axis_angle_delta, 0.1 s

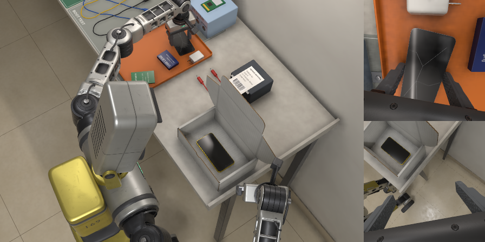R 388 -226 249, 22 36 -91, 84 -54 0, 110. L 526 525 17, 0 0 -100, -100 5 0, 70. Base. Camera -2 -502 1450, 22 42 -88, 88 -47 0

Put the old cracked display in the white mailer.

left position: 0.0 0.0 2.3; gripper: 6.7
base: 0.0 0.0 0.0
